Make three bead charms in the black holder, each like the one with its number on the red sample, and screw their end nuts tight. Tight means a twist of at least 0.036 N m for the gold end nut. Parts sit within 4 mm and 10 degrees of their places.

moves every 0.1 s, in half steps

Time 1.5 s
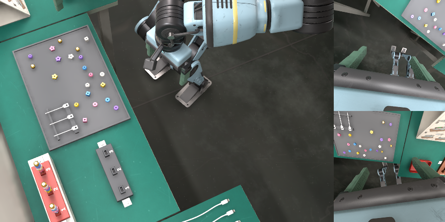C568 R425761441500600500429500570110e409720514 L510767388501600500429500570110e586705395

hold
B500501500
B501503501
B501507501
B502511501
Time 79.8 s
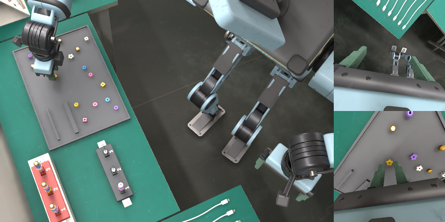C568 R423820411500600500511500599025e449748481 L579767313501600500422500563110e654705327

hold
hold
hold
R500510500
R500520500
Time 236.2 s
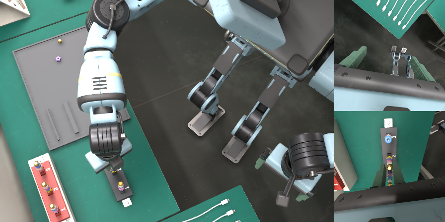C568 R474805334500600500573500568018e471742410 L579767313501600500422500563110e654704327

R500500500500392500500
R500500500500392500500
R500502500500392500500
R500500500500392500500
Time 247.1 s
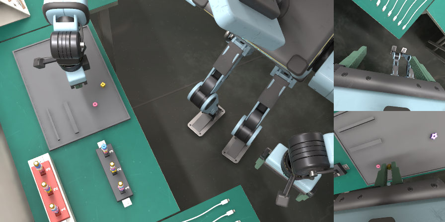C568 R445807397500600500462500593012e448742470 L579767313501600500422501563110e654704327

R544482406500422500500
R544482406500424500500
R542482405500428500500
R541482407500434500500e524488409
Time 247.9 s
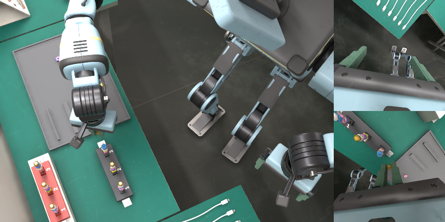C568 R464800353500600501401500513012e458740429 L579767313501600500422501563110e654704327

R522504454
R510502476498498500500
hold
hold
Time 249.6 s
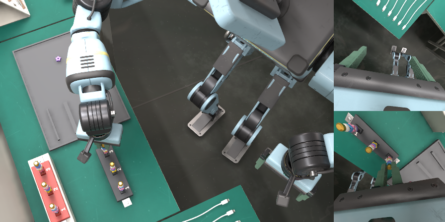C568 R467805347500600500403500523012e461742423 L579767313501600500422500563110e654704327

R500504500500604500500
R500504500500604500500
R500504500500604498500e505486497
R500504500500604498500
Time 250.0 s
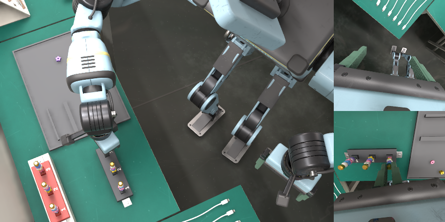C568 R467805347500600500447500585012e462740423 L579767313501600500422500563110e654704327

R500504500500604500500
R500504500500604500500
R500504500498604500500
R500504500498604500500e504486501
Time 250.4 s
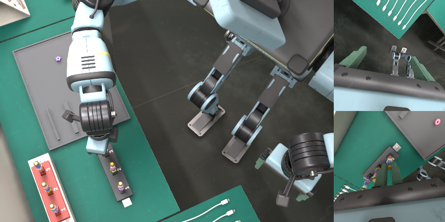C568 R467805347500600500513500599012e462738423 L579767313501600500422500563110e654704327

R500504500500604500500
R500504500500604500500
R500504500500604500500
R500504502500604498500e507484498
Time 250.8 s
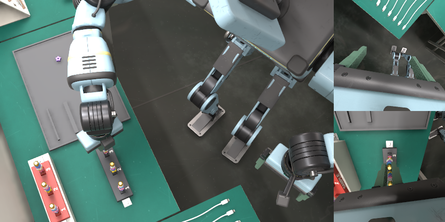C568 R467805347500600500585500552012e463735422 L579767313501600500422500563110e654704327

R500504502500604498500
R500504500500604500500
R500504500500604500500
R500504500500604500500
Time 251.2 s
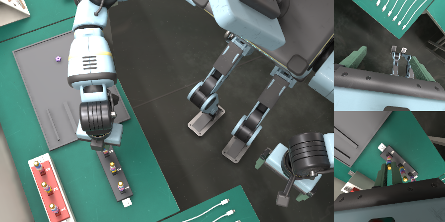C568 R467805347500600500597500476012e465732422 L579767313501600500422500563110e654704327

R500504500500604500500e512482495
R500504500500602500500
R500504500500602500500
R500502500500604500500
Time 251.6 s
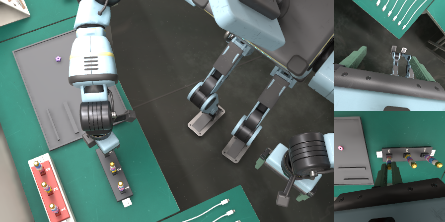C568 R467805347500600500552500415012e467728421 L579767313501600500422500563110e654704327

R500502500500604498500e505494497
R500502500499604498500
R500502500500604500500e500500500
R500502500500602500500
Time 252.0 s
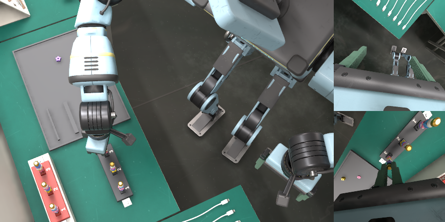C568 R467805347500600500485500401012e468727420 L579767313501600500422500563110e654704327

R498502500500602500500
R498502500500602500500e507492498
R500502500500592500500e498504500
R500502500500578500500
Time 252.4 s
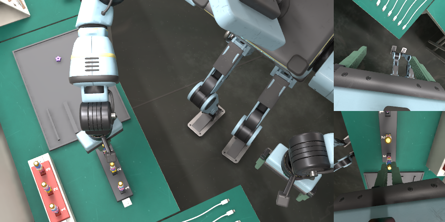C568 R467805347500600500416500446012e469726420 L579767313501600500422500563110e654704327

R500502500500546500500
hold
hold
R498502500500500500510
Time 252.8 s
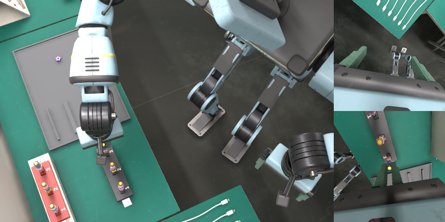C568 R467805347500600500407500464012e469725420 L579767313501600500422500563110e654704327

R500502500500500500506
R500502500498492500500
R500498500500454500500
R502498500500414500500
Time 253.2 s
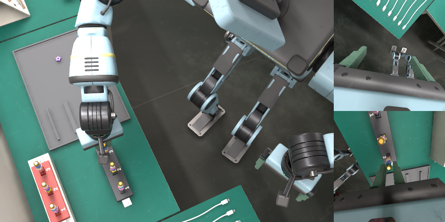C568 R467805347500600500409500458018e468726420 L579767313501600500422500563110e654704327

R500500500500396500500
R500500502500394500500
R500500500500394500500
R500500500500392500500
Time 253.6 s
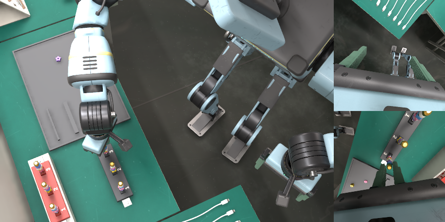C568 R467805347500600500474500403018e465731422 L579767313501600500422500563110e654704327

R500500500500394502500
R500500500500394502500
R500500500500394500500e496510501
R500502500500394500500
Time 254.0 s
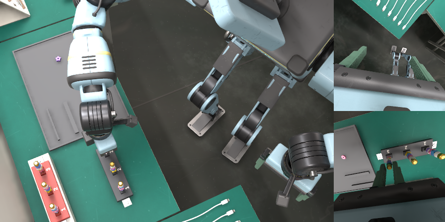C568 R467805347500600500553500415018e464734422 L579767313501600500422500563110e654704327

R500500500500394500500
R500500500500394500500
R500500500500394502500
R500500500500392502500e496510501
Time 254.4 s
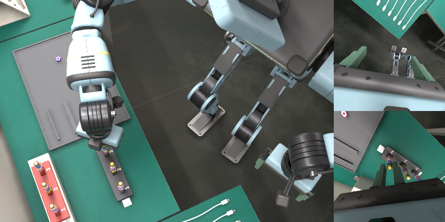C568 R467805347500600500598500480018e462737423 L579767313501600500422500563110e654704327

R500500500500392500500
R500502500500394500500
R500502500500394500500
R502500500500394500500e498508500
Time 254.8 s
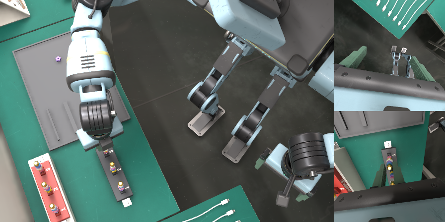C568 R467805347500600500582500558018e461740423 L579767313501600500422500563110e654704327

R500500500500394500500
R500498500500394500500
R500498500500394502500e498506500
R500502500500394502500
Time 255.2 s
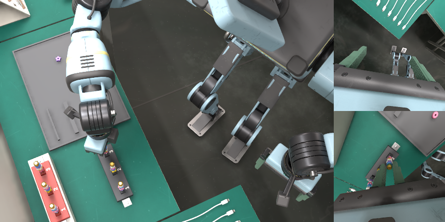C568 R467805348500600500514500599018e461742424 L579767313500600500422500563110e654704327

R500502500500394500500
R500502500502394500500e500506500
R500498500500394500500
R500498500500394500500
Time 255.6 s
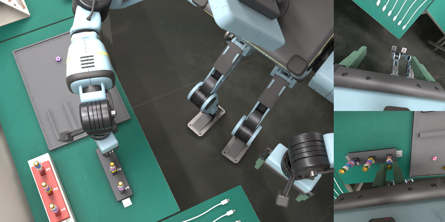C568 R467805347500600500438500579018e460744424 L579767313501600500422500563110e654704327

R500502500500404500500
R500502500500420500500
R500500500500454502500
hold
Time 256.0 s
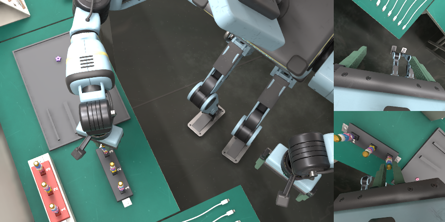C568 R467805348500600500405500532018e460746424 L579767313501600500422500563110e654704327

R500500500500498500500
R500500500500500500493
hold
R500500500500500500495
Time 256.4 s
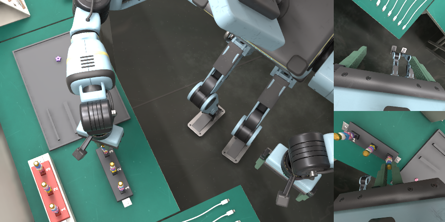C568 R467805348500600500405500531013e460746424 L579767313501600500422500563110e654704327

hold
R500500500500508500495
R500500500500546500500e500488498
R500500500500586500500
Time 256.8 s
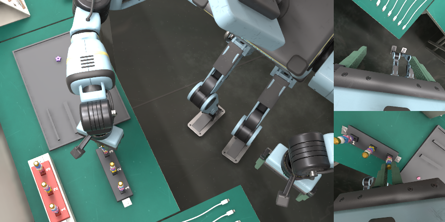C568 R467805348500600500411500545012e460745424 L579767313501600500422500563110e654704327

R500500500500606498500
R500500500500608498500
R500500500500608500500
R500500500500608500500e502486499 Le502500500
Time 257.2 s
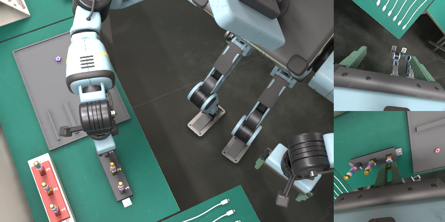C568 R467805348500600500472500596012e460743424 L579767313501600500422500563110e654704327

R500500500500608500500
R500500500500608500500
R500500500500610500500
R500500500500610500500
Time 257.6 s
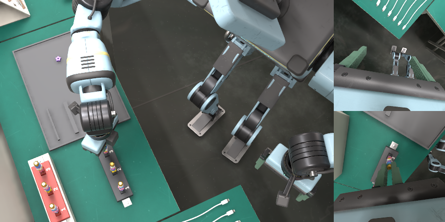C568 R467805348500600500552500585012e461741423 L579767313501600500422500563110e654704327

R500500500500608500500e504486499
R500500500500608500500
R500500500500608500500
R500500500498608500500
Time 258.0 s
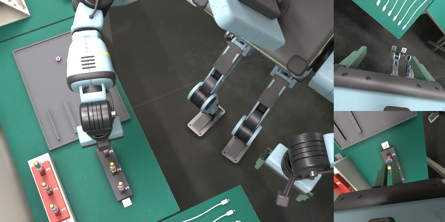C568 R467805348500600500596500530012e462739423 L579767313501600500422500563110e654704327

R500500500500608500500e506482499
R498500500500608500500
R500500500500610500500
R500500500500610500500
